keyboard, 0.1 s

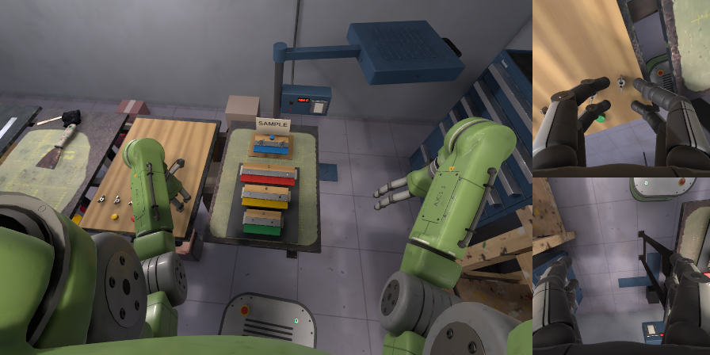R 374 576 274, 0 100 0, -99 0 17, 126, tips 18 -74 147, 18 74 147, -18 74 147, -18 -74 147. L -301 717 354, 0 100 -1, 86 0 -51, 30, tips 18 23 147, 18 -23 146, -18 -23 146, -18 23 147. Base. Camera 780, 0 85 53, 100 0 0

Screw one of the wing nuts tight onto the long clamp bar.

L> f3 x3 thumb 0 -3 -1 index 0 3 0 middle 0 3 -1 ring 0 -2 0
